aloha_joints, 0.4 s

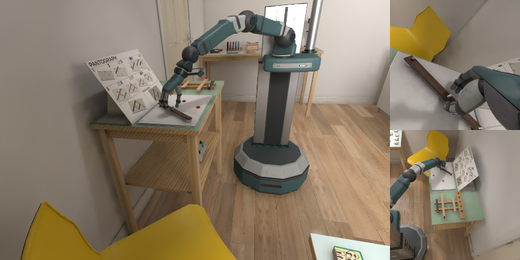R joints 41 67 48 25 -5, 661 -511 848, 1 -8 -100, 79 -60 5, 34, tips 15 23 124, 21 71 125, 4 71 125. Torso joints 581. Base. Camera 1491 -171 1174, -85 -25 -46, -25 97 -7
[0.720, 1.166, 0.833, 0.441, -0.087, 0.35, 0.015, 0.023, 0.124, 0.021, 0.071, 0.125, 0.004, 0.071, 0.125, 0.581, 0.000, 0.000, 0.000]

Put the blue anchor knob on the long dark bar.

[0.720, 1.115, 0.835, 0.492, -0.087, 0.35, 0.015, 0.022, 0.124, 0.021, 0.071, 0.125, 0.004, 0.071, 0.125, 0.581, 0.000, 0.000, 0.000]
